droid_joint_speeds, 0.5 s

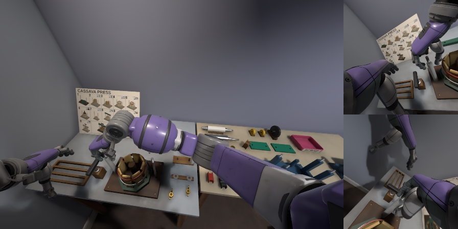R joints 69 5 -62 88 49 -67 0, 455 162 157, -1 4 -100, 41 91 3, 31, tips 15 24 125, 24 70 126, 7 69 126, -10 40 66. L joints 115 82 -114 133 43 -57 67, 410 280 202, 0 0 -100, -100 0 0, 96, tips 15 24 116, 21 -118 116, 4 -118 118, -13 -119 114. Torso joints 485. Base. Camera 139 -25 605, 73 -22 -65, -29 -96 0

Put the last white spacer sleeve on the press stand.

[0.19, 0.10, 0.12, 0.27, 0.18, -0.28, 0.14, 0.68, 0.000, 0.000, 0.000, 0.000, 0.000, 0.000, 0.000, 0.000, 0.000, 0.000, 0.000, 0.000, 0.00, 0.00, 0.00, 0.00, 0.00, 0.00, 0.00, 0.00, 0.000, 0.000, 0.000, 0.000, 0.000, 0.000, 0.000, 0.000, 0.000, 0.000, 0.000, 0.000, 0.001, 0.000, 0.000, 0.000]
